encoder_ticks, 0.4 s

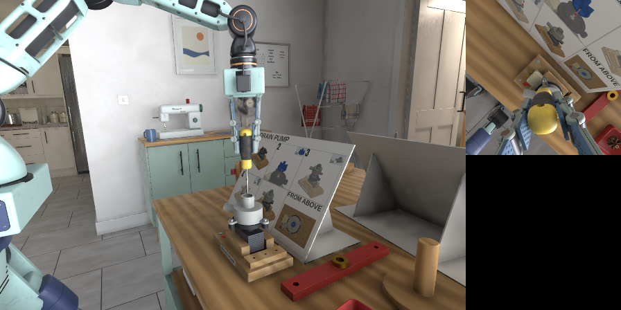R joints -16 37 -38 84 23 68 93, 573 -81 270, 0 0 -100, 89 -46 0, 31. Torso joints 368. Base. Camera 287 -657 374, 39 90 -20, 91 -40 -4
1864,2467,1621,3000,2315,2817,3103,31,368,0,0,2048

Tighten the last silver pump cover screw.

1950,2428,1761,3011,2218,2791,2541,22,368,0,0,2048
